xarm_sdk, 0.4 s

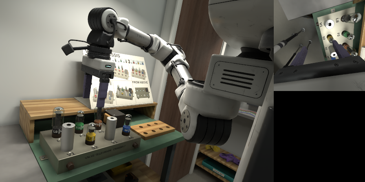R 532 135 237, 1 1 -100, 98 -21 1, 80. Base. Camera 142 474 385, 56 -80 -20, -79 -59 16
arm.set_servo_cartesian([531.9, 134.7, 236.5, 179.6, -0.8, 78.1])
arm.set_gripper_position(615)
base.move(0.0, 0.0, 0.0)

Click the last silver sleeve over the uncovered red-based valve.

arm.set_servo_cartesian([522.5, 130.2, 243.4, 179.9, -0.5, 78.1])
